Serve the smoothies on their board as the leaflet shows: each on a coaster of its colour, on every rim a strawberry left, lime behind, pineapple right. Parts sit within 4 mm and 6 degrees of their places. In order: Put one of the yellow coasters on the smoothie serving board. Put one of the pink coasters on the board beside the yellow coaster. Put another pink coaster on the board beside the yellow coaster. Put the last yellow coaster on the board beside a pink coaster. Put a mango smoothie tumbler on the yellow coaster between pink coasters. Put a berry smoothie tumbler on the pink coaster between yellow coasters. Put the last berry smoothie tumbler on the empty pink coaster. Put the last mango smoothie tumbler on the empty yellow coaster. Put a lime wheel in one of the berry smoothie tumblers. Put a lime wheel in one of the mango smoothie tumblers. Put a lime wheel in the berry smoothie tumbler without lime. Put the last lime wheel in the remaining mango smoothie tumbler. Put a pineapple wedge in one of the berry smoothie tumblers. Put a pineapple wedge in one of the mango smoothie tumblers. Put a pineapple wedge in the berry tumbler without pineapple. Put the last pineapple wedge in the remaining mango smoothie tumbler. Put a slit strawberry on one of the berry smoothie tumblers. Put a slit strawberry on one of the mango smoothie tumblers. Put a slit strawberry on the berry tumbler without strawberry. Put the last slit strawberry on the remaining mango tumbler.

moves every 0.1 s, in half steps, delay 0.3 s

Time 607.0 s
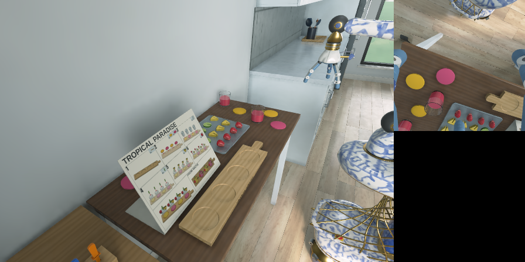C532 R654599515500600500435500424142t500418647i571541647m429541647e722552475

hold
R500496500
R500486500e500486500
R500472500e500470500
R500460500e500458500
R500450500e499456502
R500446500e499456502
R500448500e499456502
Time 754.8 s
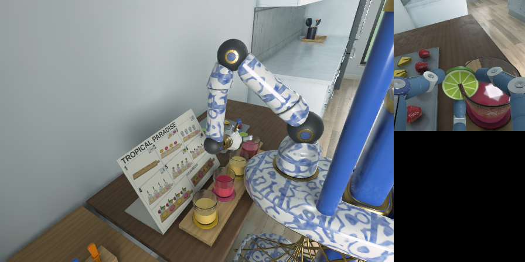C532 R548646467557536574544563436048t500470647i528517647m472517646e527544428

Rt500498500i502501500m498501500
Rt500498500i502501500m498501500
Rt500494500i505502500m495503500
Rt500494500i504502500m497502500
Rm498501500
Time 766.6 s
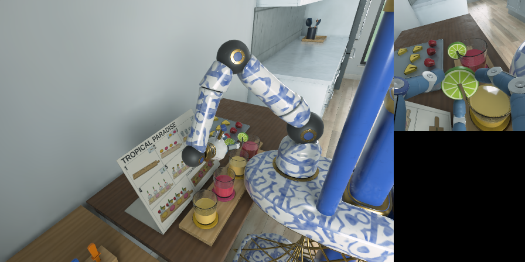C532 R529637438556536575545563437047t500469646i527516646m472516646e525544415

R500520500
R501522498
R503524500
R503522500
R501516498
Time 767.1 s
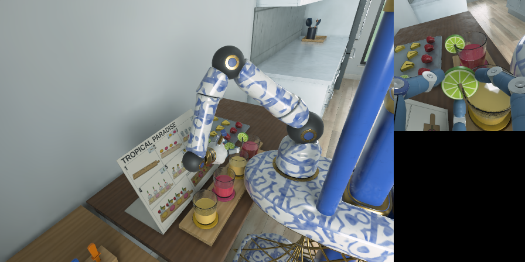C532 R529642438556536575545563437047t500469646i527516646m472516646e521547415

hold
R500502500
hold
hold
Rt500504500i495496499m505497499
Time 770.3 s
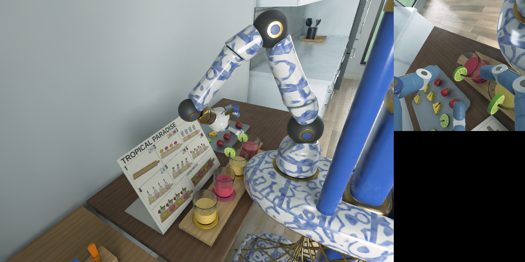C532 R536614446569556546462582457062t500461647i534519647m466519647e554523417

R508512575537572539500
R500516571537574537500
R493518567537574534500
R486520564535574532500
R481522560535574532500
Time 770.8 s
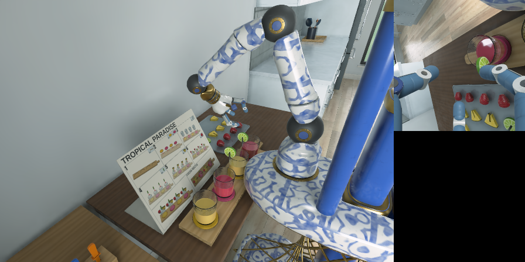C532 R541616465567571522425563521062t500461647i534519647m466519647e557523424

R475524557535576530500
R471524554532578527500
R465526551531580526500
R462528549532580524500
R459530546530582523500
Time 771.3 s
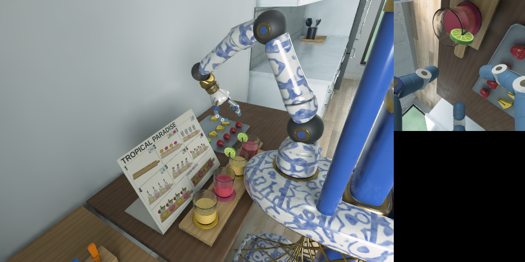C532 R535622481554584504451528583062t500461647i534519647m466519647e552527433

R454532545528582523500
R447536544526582522500
R441538545523582522500
R436542545523582522500
R430546549522582521500
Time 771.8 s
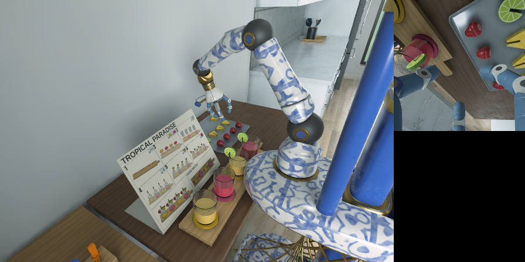C532 R524630493534594494520499598062t500461647i534519647m466519647e546534441

R420554548519582521500
R412560549517578520500
R412562546514568517500
R420562540511556517500
R441556526508540515500
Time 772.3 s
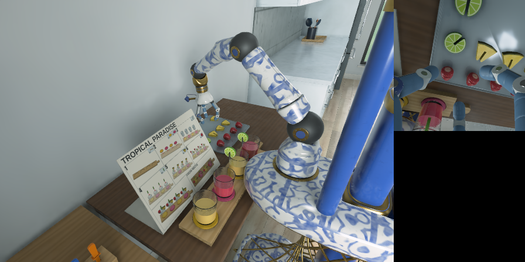C532 R505643506512599494582493557062t500461647i534519647m466519647e536547449

R464544514505526510500
R482524503503512505500
hold
hold
hold
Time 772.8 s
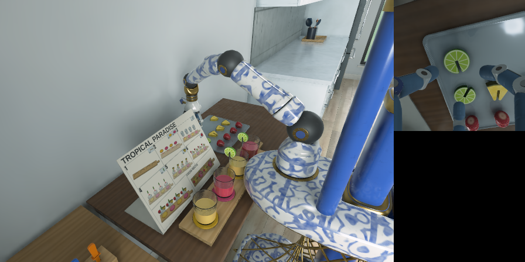C532 R489656514501600499598499519062t500461647i534519647m466519647e529559454

R498518499
R498538499500498500500
R498550499
R498550499502498501500
R500542500
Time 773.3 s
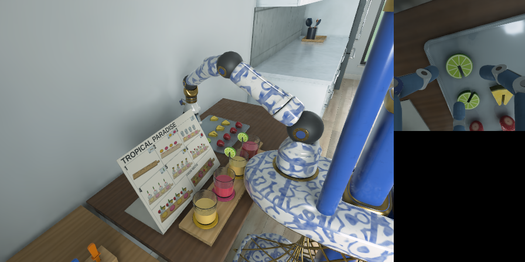C532 R489659514500600499598500519062t500461647i534519647m466519647e528560454

R500532500
R500522500
R500516500
hold
hold
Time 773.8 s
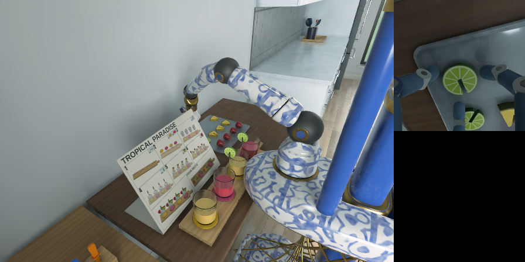C532 R488670514500600500598500520062t500461647i534519647m466519647e526565456

Ri500501500
Rm500501500
Rt500503500i497499500m502499500
Rt500505500i496498500m504498500
Rt500505500
Rt500505500i496498500
Rt500505500i496498500m504498500
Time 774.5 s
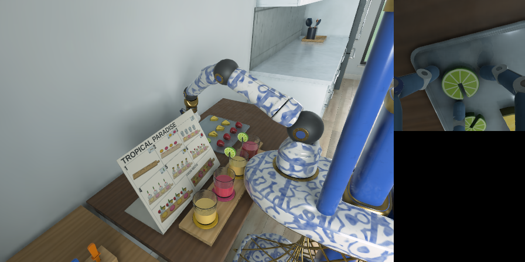C532 R488671514500600500598500520059t500463647i533519646m467519646e526566456

Rt500505500i496498500m504498500
Rt500505500i496498500
Rt500501500i501500500m504498500
Rt500503499i496498499m503498499
Rt500506498i493495498m507496498
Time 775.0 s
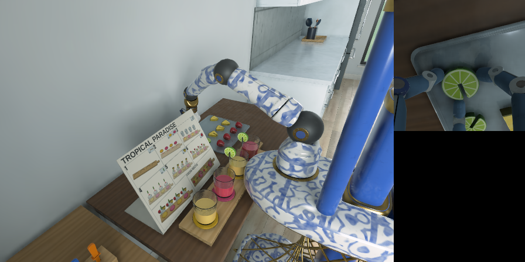C532 R488671514499600500598501520049t500470647i529517646m472516646e526566456

Ri492495498
Rt500506498
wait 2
R501492498
R503478500500498500500
R507458498500494497500
R518444491498488496500
R542436478495474493500
R569432464492458491500
R587432450492444488500
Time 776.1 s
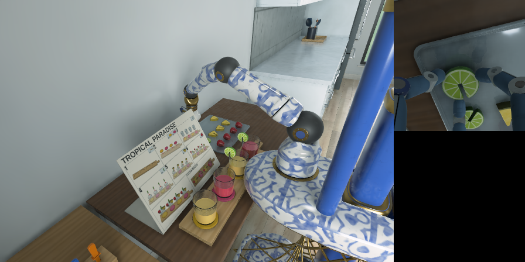C532 R489665513501600500597499523047t500470646i528516646m472516646e528561454

R593436442489436485500e557420470
R595440436486426483500
R593444437483418480500
R582448433478414479500
R574454434477412478500
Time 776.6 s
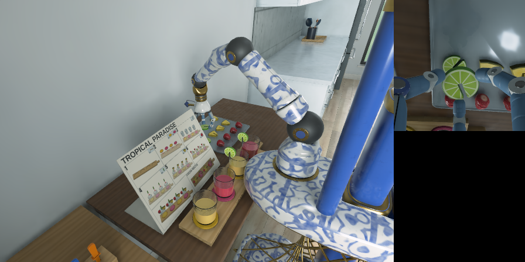C532 R509648502510599496577494563047t500470646i528516646m472516646e541540446

R565460435477410478500
R560462435475410477500
R553466434474412475500
R545470434472414474500
R538472430471414473500
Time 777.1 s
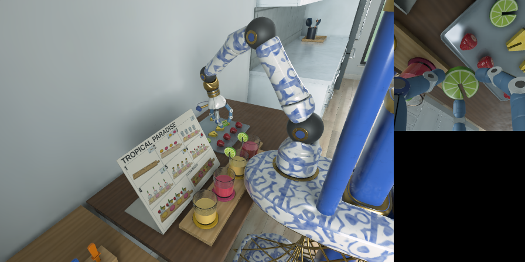C532 R530636485530595496508501600047t500470646i528516646m472516646e553528435

R532474428469414471500
R526478425468414470500
R520480423466416469500
R515482421466418466500
R510484417466420463500
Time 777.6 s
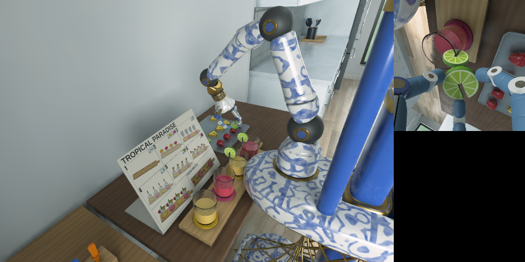C532 R541629468551586506440530574047t500470646i528516646m472516646e560522425

R503488413465420460500
R498490409465422458500
R491492406466424456500
R483494402466426453500
R475498396466428450500
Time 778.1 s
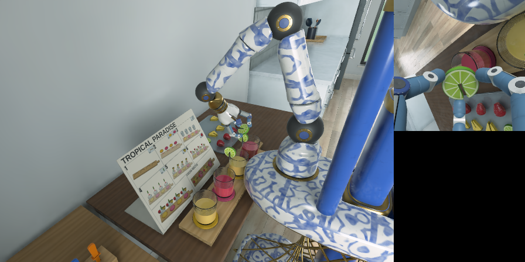C532 R545624447564572527424565505047t500470646i528516646m472516646e559521417

R465500392467430449500
R449504389470434446500
R434510389473438446500
R414518407477446449500
R402524430482454456500
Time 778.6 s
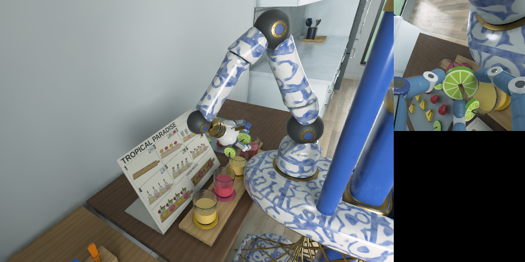C532 R539622422565555553474581448047t500470646i528516646m472516646e543528409

R397532471485462462500
R405538507489468467500e438576474
R436540527492476475500e461552481
R468534528496484483500e480530486
R490520521498490493500e491512492
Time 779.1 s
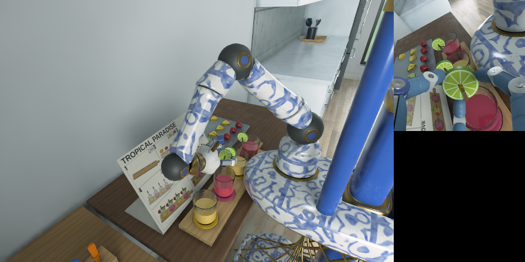C532 R515627405558539571532569435047t500470646i528516646m472516646e521549401

R498508509
R499502502500498500500
hold
R500500500
R503500500
